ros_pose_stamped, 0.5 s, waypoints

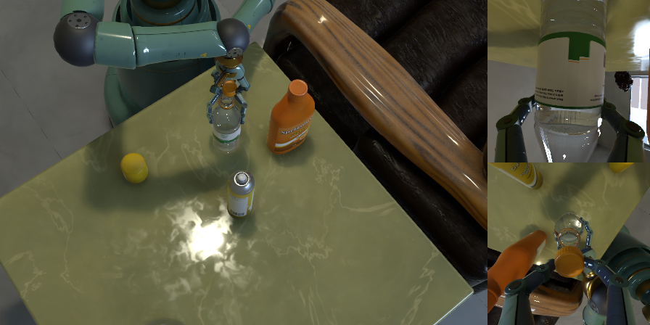R 416 -91 241, 0 1 -100, -88 -47 0, 24, tips 0 -17 95, 0 18 96. L 420 -102 115, 74 -56 -37, 61 80 0, 55, tips 0 34 96, 0 -33 97. Camera 887 -448 1272, -29 25 -92, 60 80 3
right_pose: {position: {x: 0.4158, y: -0.0906, z: 0.2411}, orientation: {x: -0.857, y: 0.515, z: 0.002, w: 0.002}}
right_gripper: {position: 0.0238}
right_thumb: {thumb_x: 0.0000, thumb_y: -0.0168, thumb_z: 0.0950}
right_index: {index_x: 0.0000, index_y: 0.0179, index_z: 0.0961}
left_pose: {position: {x: 0.4198, y: -0.1017, z: 0.1154}, orientation: {x: 0.265, y: 0.784, z: -0.179, w: 0.532}}
left_gripper: {position: 0.0553}
left_thumb: {thumb_x: 0.0000, thumb_y: 0.0337, thumb_z: 0.0964}
left_index: {index_x: 0.0000, index_y: -0.0325, index_z: 0.0971}

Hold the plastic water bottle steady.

right_pose: {position: {x: 0.4210, y: -0.1022, z: 0.2221}, orientation: {x: -0.857, y: 0.515, z: 0.003, w: 0.002}}
right_gripper: {position: 0.0100}
right_thumb: {thumb_x: 0.0000, thumb_y: 0.0148, thumb_z: 0.0724}
right_index: {index_x: 0.0000, index_y: -0.0246, index_z: 0.0581}
left_pose: {position: {x: 0.4194, y: -0.1018, z: 0.1131}, orientation: {x: 0.269, y: 0.784, z: -0.181, w: 0.530}}
left_gripper: {position: 0.0407}
left_thumb: {thumb_x: 0.0000, thumb_y: -0.0068, thumb_z: 0.0807}
left_index: {index_x: 0.0000, index_y: 0.0196, index_z: 0.0651}
